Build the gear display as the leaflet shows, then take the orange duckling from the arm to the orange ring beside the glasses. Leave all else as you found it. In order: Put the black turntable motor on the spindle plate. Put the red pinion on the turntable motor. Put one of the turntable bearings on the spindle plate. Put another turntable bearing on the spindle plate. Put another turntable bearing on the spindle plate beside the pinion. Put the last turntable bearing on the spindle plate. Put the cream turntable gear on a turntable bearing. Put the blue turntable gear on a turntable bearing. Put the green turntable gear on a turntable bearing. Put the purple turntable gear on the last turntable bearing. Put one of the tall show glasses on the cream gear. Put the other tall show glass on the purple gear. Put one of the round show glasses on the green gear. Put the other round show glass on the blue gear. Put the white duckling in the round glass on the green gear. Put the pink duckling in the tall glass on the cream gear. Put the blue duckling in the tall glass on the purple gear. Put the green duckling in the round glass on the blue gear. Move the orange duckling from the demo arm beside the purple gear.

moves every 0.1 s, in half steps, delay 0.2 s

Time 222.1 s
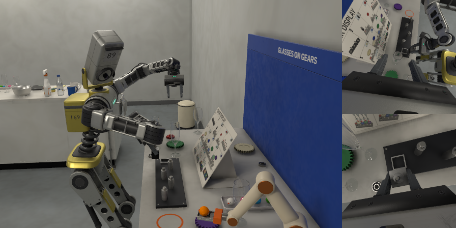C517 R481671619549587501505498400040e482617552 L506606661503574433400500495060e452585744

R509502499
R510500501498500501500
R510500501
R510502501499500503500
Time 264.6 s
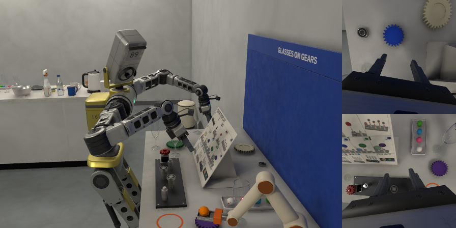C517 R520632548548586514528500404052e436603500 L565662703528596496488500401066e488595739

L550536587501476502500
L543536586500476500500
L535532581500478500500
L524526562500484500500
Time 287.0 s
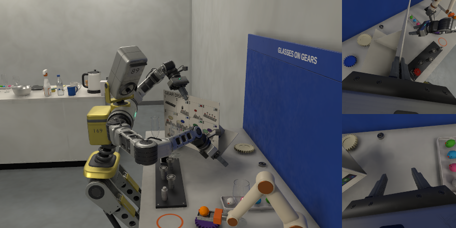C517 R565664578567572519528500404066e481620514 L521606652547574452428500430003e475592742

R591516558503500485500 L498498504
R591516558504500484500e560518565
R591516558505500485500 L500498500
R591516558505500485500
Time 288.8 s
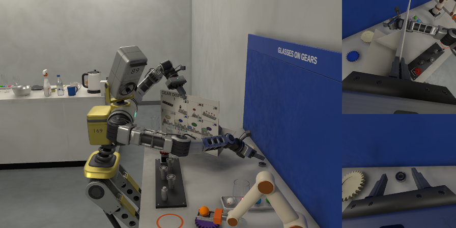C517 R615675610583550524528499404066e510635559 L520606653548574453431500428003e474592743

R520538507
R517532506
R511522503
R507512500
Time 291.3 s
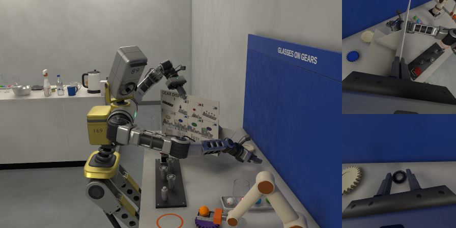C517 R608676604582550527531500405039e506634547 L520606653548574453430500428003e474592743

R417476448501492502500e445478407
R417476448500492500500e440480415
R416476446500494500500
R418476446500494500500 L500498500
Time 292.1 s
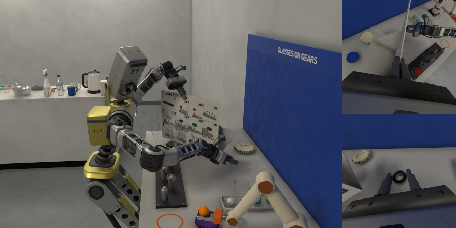C517 R571666581579550535540500408039e478627512 L522606651547574452428501431003e476592742

R417476448500492500500e403474459 L523500443499530498500
R416476446500494500500 L520500438499532498500
R416478446501494502500 L518498434500532500500
R417476448500492500500 L518498434502532499500
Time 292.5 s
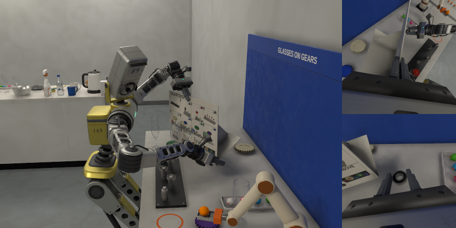C517 R553661569578550538544500410039e456622502 L526607639534574442414500449003e485592734

R417476448500492500500 L515502434502534499500
R419474447500492500500 L512504436500534500500
R422478448500492500500e386500514 L512506436499532498500
R428478454500494500500e396508520 L511510438499530498500
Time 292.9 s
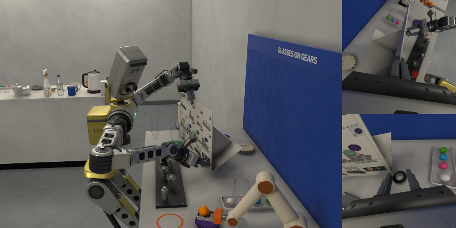C517 R535656558576550542548501413039e430621501 L530607625517575436404500474003e496594722

R444482467500494500500 L508516449500524500500
R465488479 L505518465500518500500
R484494488 L503512482
L500504496499502498500
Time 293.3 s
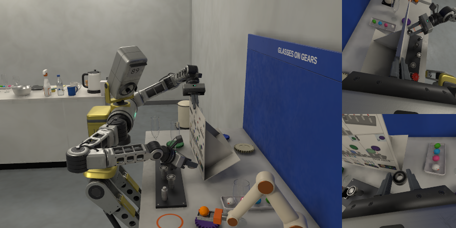C517 R523652550574550545552501414039e413622505 L532611613505575434400500493003e502597711

hold
L500498500
L500500500
L499510498
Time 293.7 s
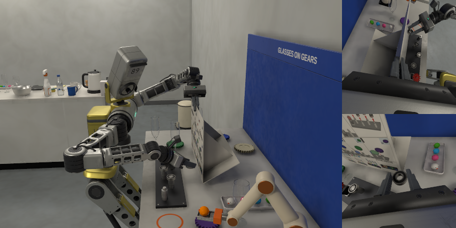C517 R522652550574550545552500414039e412622505 L532611613504575433400500494003e502597710

L500522500500502500500e500506504
L500526500e500506507
L500522500
L500516500
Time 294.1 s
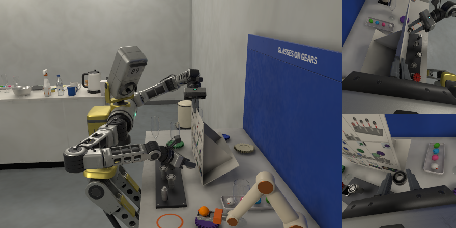C517 R522652550574550545552501414039e412622505 L532615612503575433400500495003e503599711

L500512500500500500514
L500506500500500500506
L501504502500500500497
L508502502
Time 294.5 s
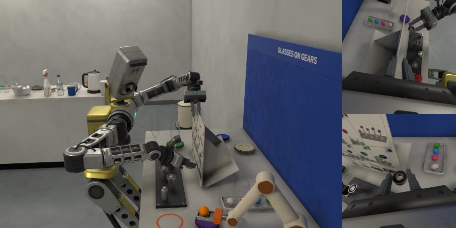C517 R522652550574550545552500414039e412622505 L532618612504575433400500495015e503600712

L519502501
L532504500
L543504503
L550508503
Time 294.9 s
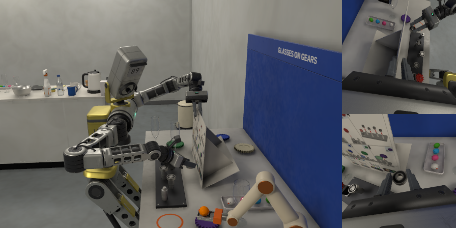C517 R522652550574550545552500414039e412622505 L536619612504575433400500495014e504601710

L552510502500500500518
L552514502
L549516502499498498521
L547518501
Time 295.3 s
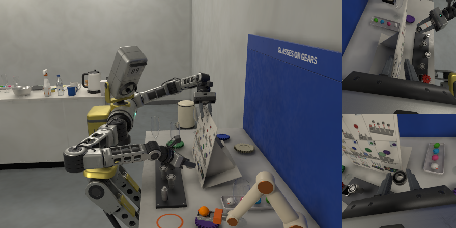C517 R522652550574550545552500414039e412622505 L547621613503575433400500495032e506603705

L545518502
L540518502
L536518502500500500510
L529514502
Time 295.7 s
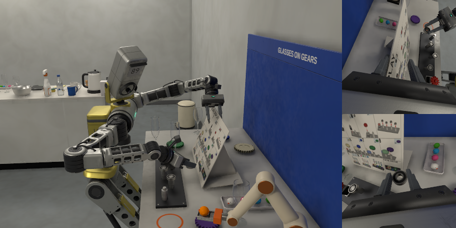C517 R522652550574550545552500414039e412622505 L557625614504574433400500495050e508606700

L523510500
L519508501
L516508500
L512506500
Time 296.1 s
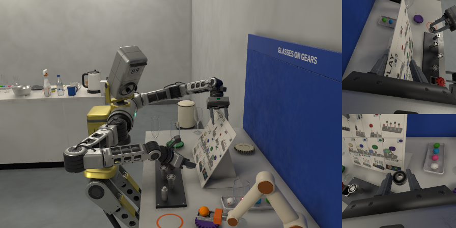C517 R522652550574550545552500414039e412622505 L563628614504574433400500495060e509607696

L510504501
hold
hold
hold
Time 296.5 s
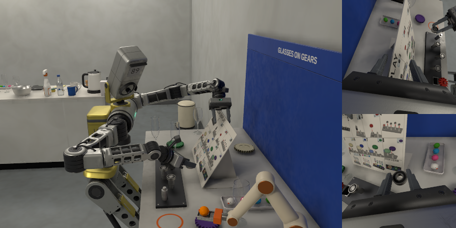C517 R522652550574550545552500414039e412622505 L565629614504574433400500495060e509608695

L500492500
L500482500
L499468498
L497458499
L497452499
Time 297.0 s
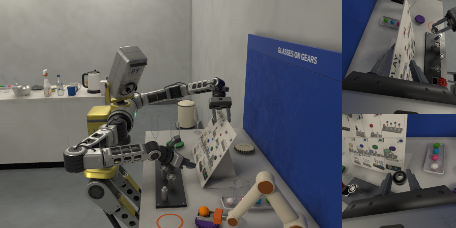C517 R522652550574550545552500414039e412622505 L565626614504574433400500495060e509606693

L499454498
L499462498
L500474500
L500488500
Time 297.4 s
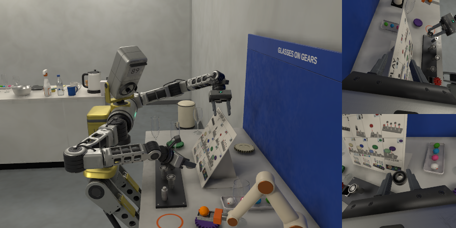C517 R522652550574550545552500414039e412622505 L564616614504574433400500495060e508600690

hold
hold
hold
R488504491500496500500 L493498511
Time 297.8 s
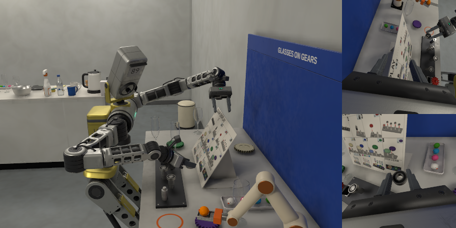C517 R522652550574550545552500414039e412622505 L564614614504574433400500495060e507600689

R476508482499490498500 L484496528501500502500
R459514468499484498500 L468492548
R444520458500478500500e450540526 L456490564
R432522454500474500500e452542530 L451488576
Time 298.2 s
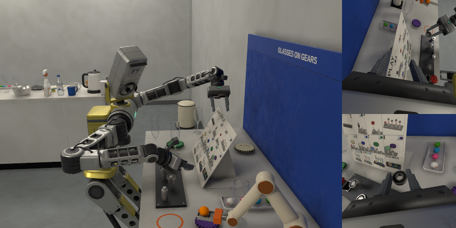C517 R517654546571550550557500418039e407625507 L561613619503575433400500494060e507600697

R428522451500472500500e460536527 L446488579
R427524449500472500500e473526522 L445488580
R429526448500472500500e481516515 L447488581
R431528452498472501500e492514509 L447486581
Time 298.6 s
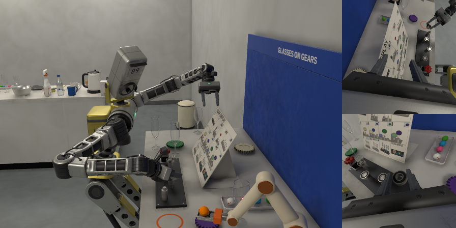C517 R502659535560549563572500431039e398633513 L549610636504574433400500494060e501601718

R436526456498474501500 L446486579
R451520466498480501500 L448488578
R468514477499488503500 L453490571e453502555
R484508488499494503500 L465492555
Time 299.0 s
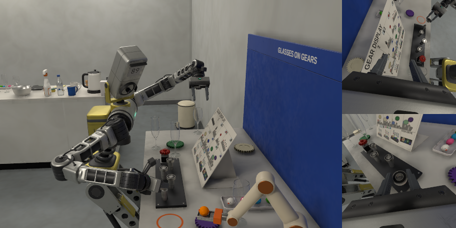C517 R488664526548549573584499445039e396635515 L538607654504574433400500494060e491603733

L476494535
L488496516
hold
L500500500
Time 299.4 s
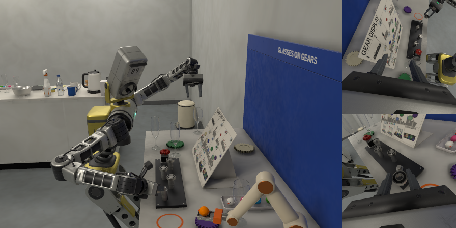C517 R486665524545550574585500448039e396635515 L532606662504574433400500494060e485604739

hold
hold
R504500507
R508500514
R515502522
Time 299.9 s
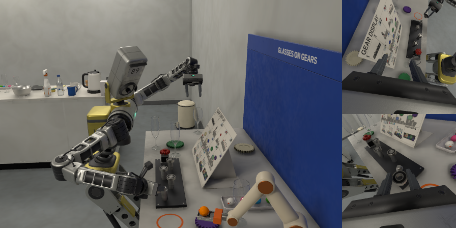C517 R486665525546550574585500448039e396635515 L532606662503575433400500495060e485604739

R520502530
R520502535
R520502535
R516504528
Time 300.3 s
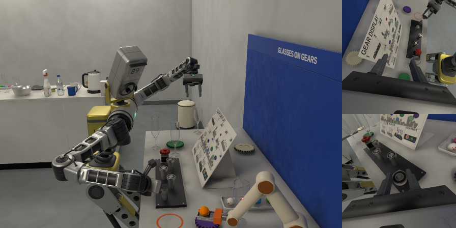C517 R490666531545550574585500448039e397635514 L532606662503575433400499495060e485604739

R514506520
R508508509
R502506503
hold
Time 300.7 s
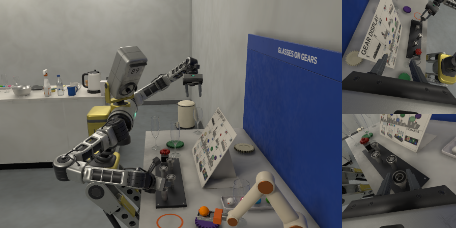C517 R493667536545550574585500448039e399635513 L532606662503575433400499495060e485604739

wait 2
R499502498
R499504498
R500508500
R500508500
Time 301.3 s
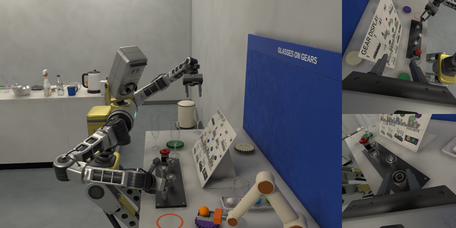C517 R493668535545550574585500448039e399635513 L532606662503575433400499495060e485604739

R500510500
R499512498
R499512498
R499510498500500500500
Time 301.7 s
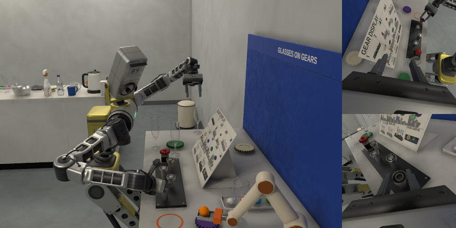C517 R493670536545550574585500448039e399635513 L532606662503575433400500495060e485604739

R501508497
hold
hold
R500500500500500500500
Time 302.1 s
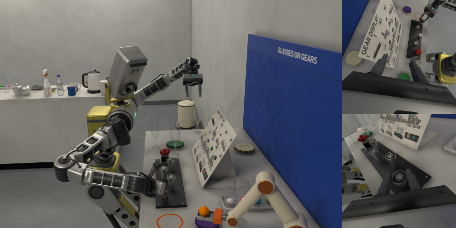C517 R493671536545550574585500448039e399635513 L532606662503575433400500495060e485604739

hold
hold
hold
R500500500500500500514
R500500500500500500513
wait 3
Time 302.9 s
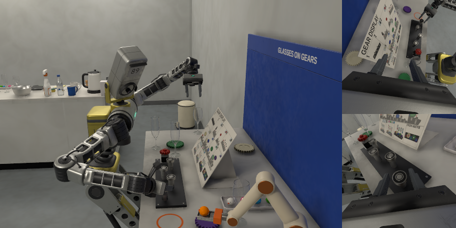C517 R493671536545550574585500448052e399635513 L532606662503575433400500495060e485604739

hold
R497494495 L510510506502498499540
R493486488 L522524515502492499540
R492474482498500501500 L541542527500486500532
R494464478 L555558535500482500500
R511458475 L564568539502478499500
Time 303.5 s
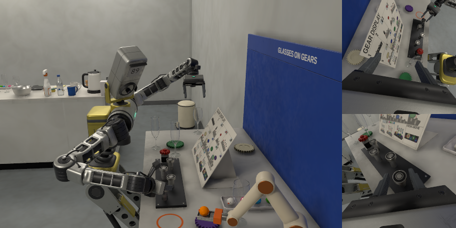C517 R492669534545550574585500448052e398634513 L535610664506575434400500491103e484606741

R530454476 L567570540502476499500
R547452482 L569570541502476499500
R555454487 L570572543501476502500
R548464491 L570572538501476502500
